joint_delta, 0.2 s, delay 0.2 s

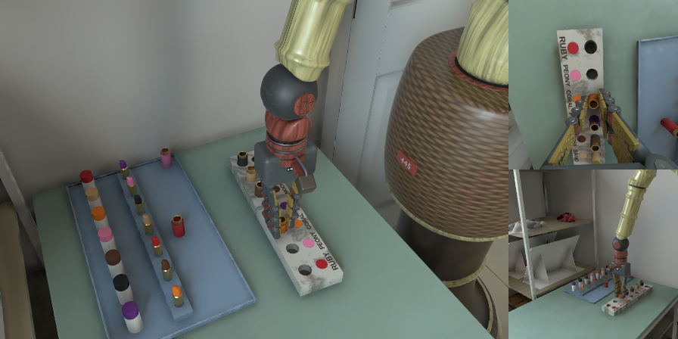R joints -5 27 31 105 -1 18 98, 513 38 831, 0 -1 -100, 100 -5 0, 20. Torso joints 274. Base. Camera 799 549 1480, -31 -68 -67, -91 42 0

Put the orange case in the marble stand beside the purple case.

R501501499501508499491514 B500500500
